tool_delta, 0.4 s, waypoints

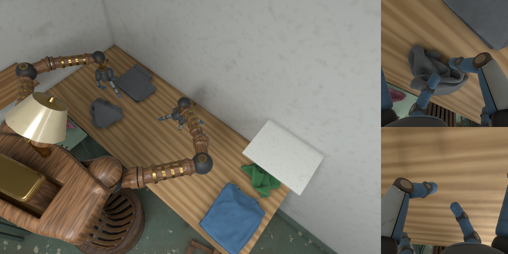R 20 1554 916, -5 99 14, -3 14 -99, 44, tips 0 -32 179, 146 0 157, -1 32 179, -143 0 160. L -515 1540 1201, 0 100 0, 74 0 68, 32, tips 0 26 178, 145 0 158, 0 -26 177, -145 0 158. Base. Camera 2520, 5 87 49, 100 -6 0

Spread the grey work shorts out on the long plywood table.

R500500500500500500499t500500500m500500500r496500497 L506492514500500486468t500490496i498500502m500514493r503500503 B500500500
